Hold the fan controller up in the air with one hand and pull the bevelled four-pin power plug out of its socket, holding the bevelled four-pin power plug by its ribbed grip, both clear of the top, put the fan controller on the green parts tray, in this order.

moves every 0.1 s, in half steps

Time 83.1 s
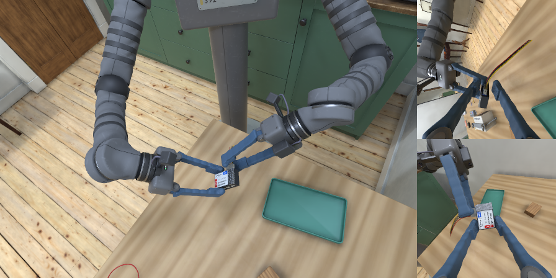C558 R491642308583556500500500400040e409630383 L496638318420559486559581500028e598629387

hold
L500500500
hold
hold
hold
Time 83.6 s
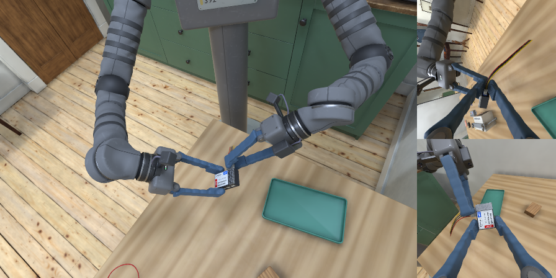C558 R491642308583556500500500400040e409630383 L496638318420559486559581500006e598629387

hold
hold
hold
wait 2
R500500498 L500500506
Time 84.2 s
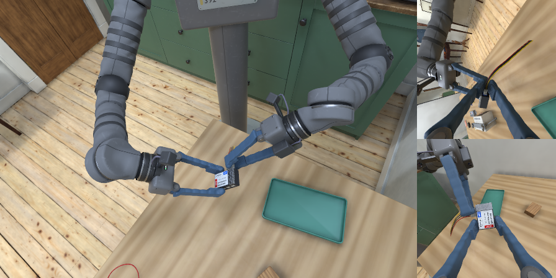C558 R491642308583556500500500400040e409630383 L496638318420559486559581500006e598629387

R500500496 L500500512
R500500492 L499500520
R499500486 L499500526
R497500480 L499500532502502502500
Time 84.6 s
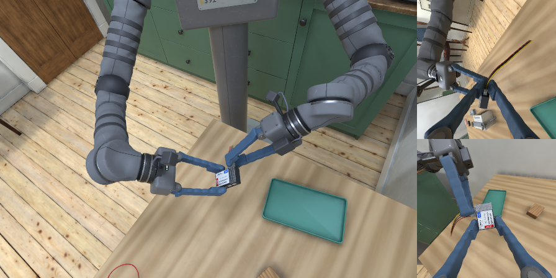C558 R492642309583555503504501400040e409629382 L496638319421559484559580501006e599629388

R495500474 L497500538
R493500472 L496500544
R499500482 L501498534
R502500490 L501500524
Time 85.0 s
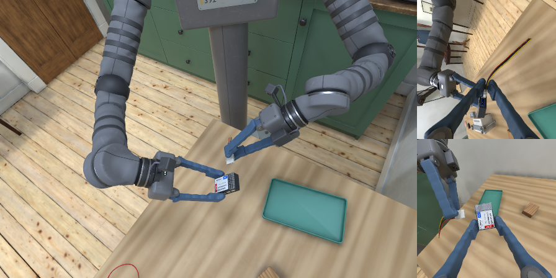C558 R491642305583556501500500400040e410628381 L496638325420558486559581501006e602630390

R500500492e510500496 L499500518
L500500512
hold
hold
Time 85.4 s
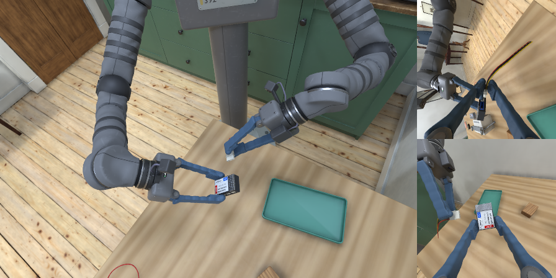C558 R491642304583556501500500400040e411628380 L496638327420558486559581501006e603631391

hold
hold
hold
hold
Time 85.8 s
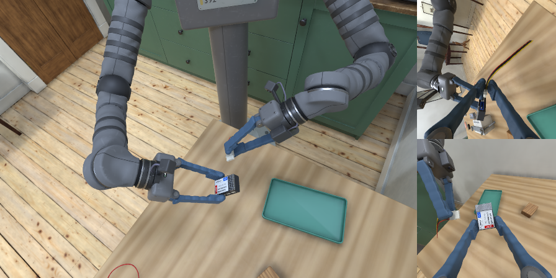C558 R491642304583556501500500400040e411628380 L496638327420558486559581501006e603631391

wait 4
R500498492500502504500 L500514494504498492500e490496490
R499496484500504506500 L500532490509496482500e483488479
R497494476502506510500 L501554482513496470500
R497494470502506512500 L501566478517494465500
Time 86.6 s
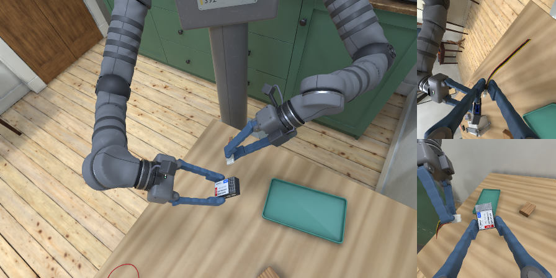C558 R491642302581558499499501400040e412626379 L496642326425565488565576505006e601629389

R495494466501508514500 L503574476520492459500
R497494466501508516500 L503576476522492459500
R495492466501510516500 L505576476522492457500
R497492466503508516500 L505576476522492457500
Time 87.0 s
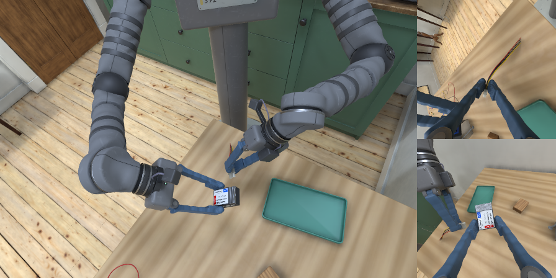C558 R490640296576565497494502400040e413620374 L496655322443582494580557516006e593623380

R495492466503508516500 L503574476520492457500
R495492466501508516500 L503574476520492459500
R495492466501510516500 L503570480515494465500
R495494466501510514500 L503564486511496472500
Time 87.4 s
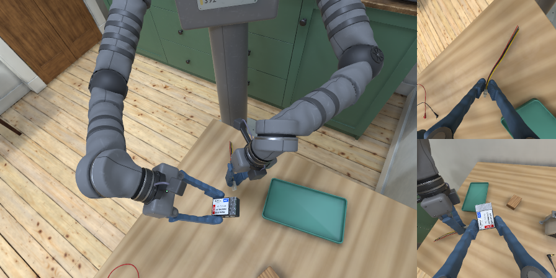C558 R489639291569572494489503401040e416614370 L497668318464593503591534525006e581617372

R495492470502508512500 L502552492507496484500
R497494476502506510500 L502536496502498492500
R497496484500504508500 L500520498
hold
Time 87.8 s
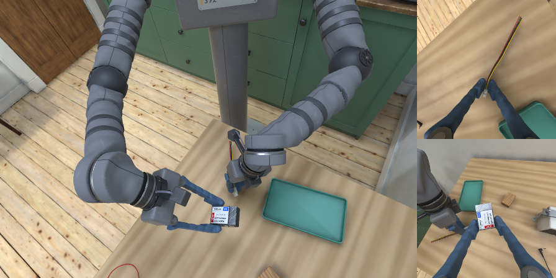C558 R489638286564576493485503401040e419609367 L497675317471596505592527527006e576617371

hold
hold
L500500500500500500540
L500500500500500500540
L500500500500500500540
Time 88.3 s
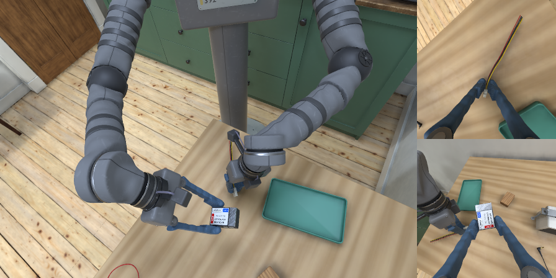C558 R488638286563577492485502401040e419609367 L497676317471596505592527527006e576617371

L500500500500500500540
L500500500500500500535
hold
hold
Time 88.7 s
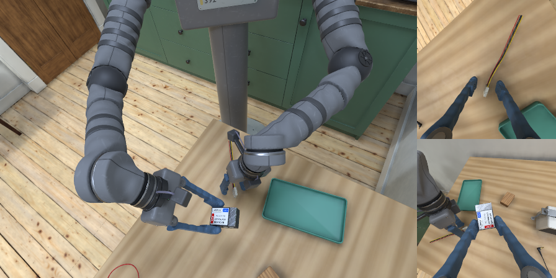C558 R488638286563577492485502401040e419609367 L497676317471596505592527527046e576617371

hold
hold
hold
hold
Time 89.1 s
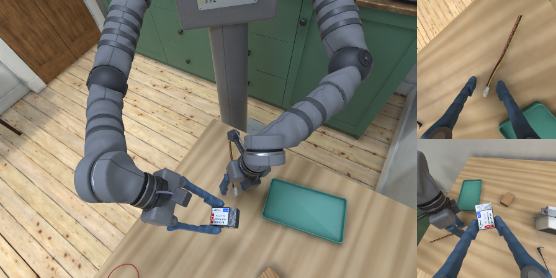C558 R488638286563577492485502401040e419609367 L497676317471596505592527527050e576617371

L508490504
R504500500 L516474507
R526508507502502502500 L530446511
R553520516502502504500 L539422517e550472498
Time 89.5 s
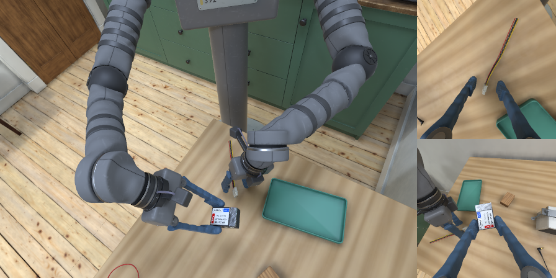C558 R489639286563577492484503401040e419609367 L499672318471596505592527527050e579616371

R585532525502504508500e546528502 L559412528
R607540532502506510500e562532502 L572416543
R621544534502506512500 L586432559
R625546535502506512500e568514499 L595450572
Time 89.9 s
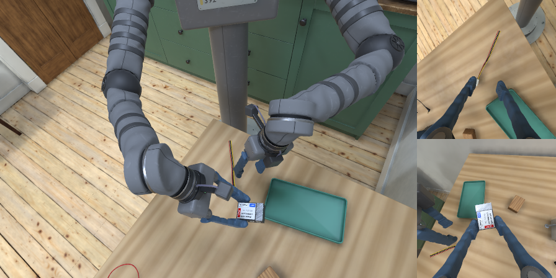C558 R506645291559581492482503402040e429614367 L510658324471596504592527527050e593610373

R627546537502506512500e568506497 L599460578
R625546537502508512500e568496495 L601466580
R625546537502508512500e578492495 L599466582
R621550534501508514500e582484495 L599466580
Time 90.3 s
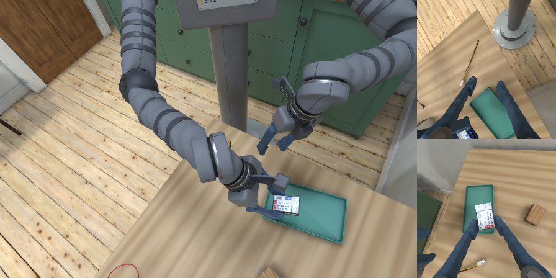C558 R528653297552585490477503403040e441613366 L527651337471596504592527527050e613607382

R599566530501510520500e584482497 L587470571
R569584521503514526500e582478499 L572476559
R536592511503516528500e572484505 L545486538
R512586504503514524500e560488506
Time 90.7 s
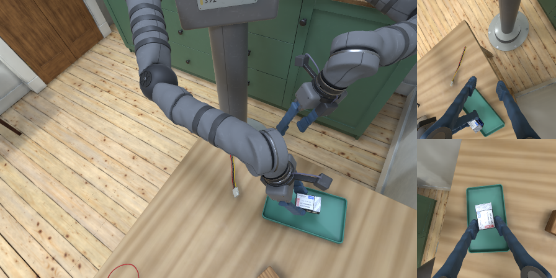C558 R542666301539591489470501405040e456610366 L540646347471596504592527527050e626603392

R500566500501510516500e538494505
R498544498e520496503
R500522500
hold
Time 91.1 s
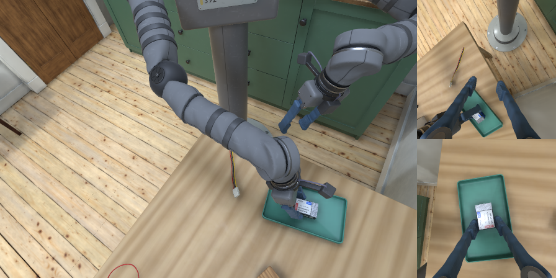C558 R542675301532594488466500406040e461609366 L541646348471596505592527527050e626602392

hold
hold
hold
hold
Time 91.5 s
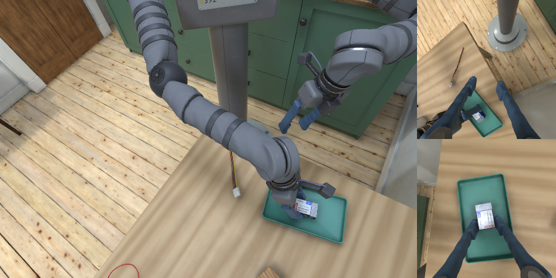C558 R542676301532594488466500406040e460609366 L541646348471596505592527527050e626602392

hold
hold
hold
hold
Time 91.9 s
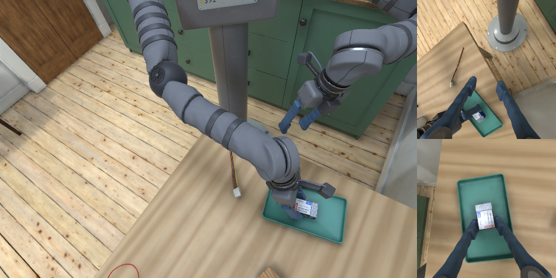C558 R542676301532594488466500406040e460609366 L541646348471596505592527527050e626602392

hold
hold
hold
hold
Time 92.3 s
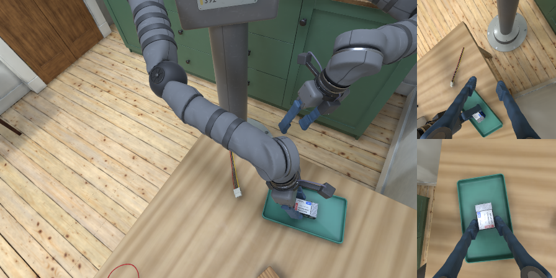C558 R542676301532594488466500406040e460609366 L541646348471596505592527527050e626602392

hold
R500500500500500500514
hold
hold
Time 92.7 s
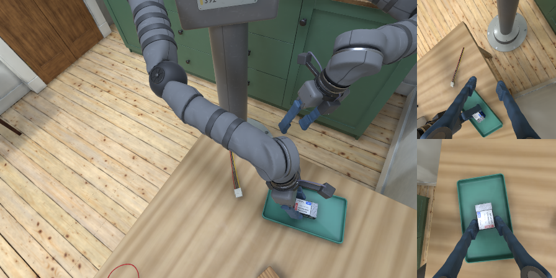C558 R542676301532594488466500406040e460609366 L541646348471596505592527527050e626602392

hold
hold
hold
hold
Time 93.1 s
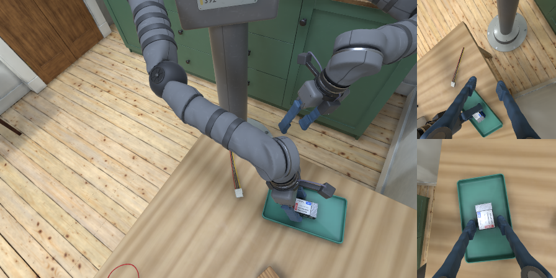C558 R542676301532594488466500406054e460609366 L541646348471596505592527527050e626602392

hold
R496486500
R492468502
R486440503
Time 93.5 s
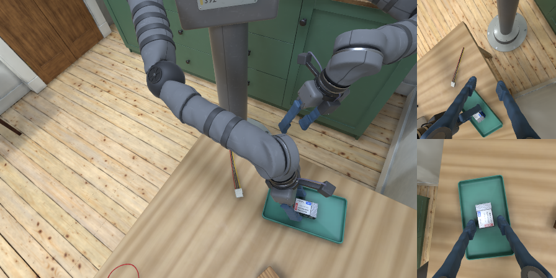C558 R541672301532594488466500406054e459609366 L541646348471596505592527527050e626602392

R480420509
R472402511
R468394511
R470400511
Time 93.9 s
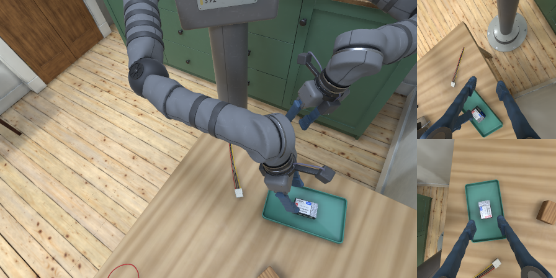C558 R536656303532594487466499406054e450603362 L541646348471596505592527527050e626602392

R476416509
R484448507
R492474504
hold
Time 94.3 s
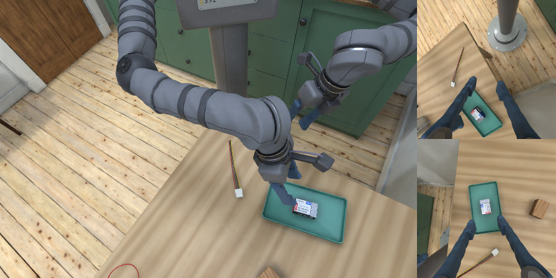C558 R534647304532594488466500406054e445597360 L541646348471596505592527527050e626603392

hold
hold
hold
hold
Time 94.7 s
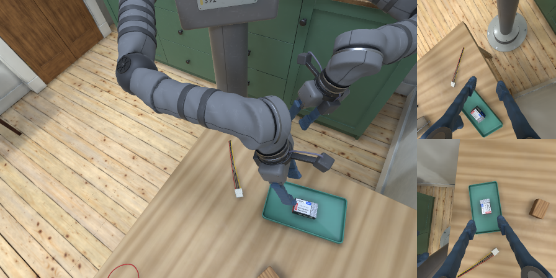C558 R534647304532594488466500406054e446597360 L541646348471596505592527527050e626602392

hold
hold
hold
hold
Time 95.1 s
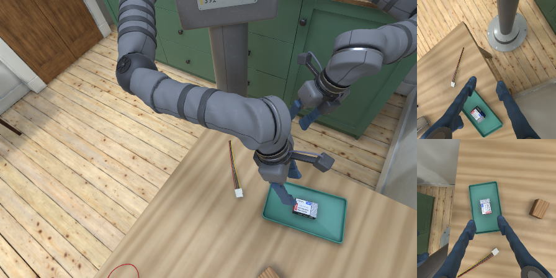C558 R534647304532594488466500406054e446597360 L541646348471596505592527527050e626602392

done
